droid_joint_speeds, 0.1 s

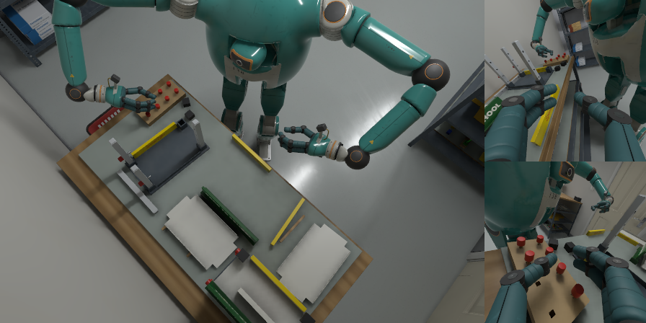R joints 91 97 -124 95 2 82 110, 303 -328 87, -18 94 -27, 88 28 38, 23, tips 0 -21 145, 12 20 146, -12 20 147. L joints 80 81 -89 104 -6 64 136, 366 148 124, -30 -92 -27, -85 38 -36, 25, tips 0 22 145, 12 -21 147, -12 -21 146. Torso joints 472. Base. Camera 830 71 1092, -34 -4 -94, -17 99 1

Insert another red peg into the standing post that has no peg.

[0.00, 0.00, 0.00, 0.00, 0.00, 0.00, 0.00, 0.82, 0.000, 0.000, 0.000, 0.000, 0.000, 0.000, 0.000, 0.000, 0.000, 0.00, 0.00, 0.00, 0.01, 0.00, -0.01, 0.00, 0.80, 0.000, 0.000, 0.000, 0.000, 0.000, 0.000, 0.000, 0.000, 0.000, 0.000, 0.000, 0.000, 0.00]
